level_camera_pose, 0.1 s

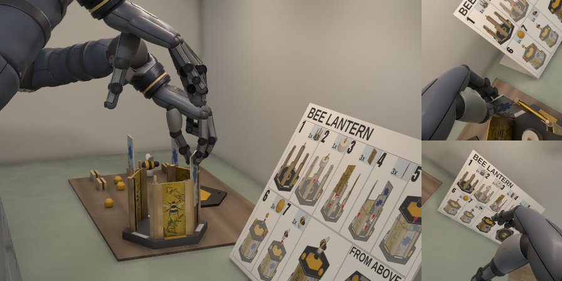R -80 156 955, 0 100 0, 97 0 26, 96, tips 15 -12 123, 21 106 124, 4 106 125, -13 107 122, -28 104 102. L -35 312 1243, 8 100 1, -98 8 16, 0, tips 15 -41 124, 24 -54 125, 6 -54 125, -10 -43 55, -22 -42 50. Camera 470, 0 22 98, 100 1 0
R480539489500600500597500526096t500500500i500500500m500500500r500500500l500500500 L491578561508600501402508516000t500500500i500500500m500500500r500500500l500500500

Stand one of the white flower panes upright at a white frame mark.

L491585561508600501402508516000t501489496i498506498m500506497r500501500l501500500
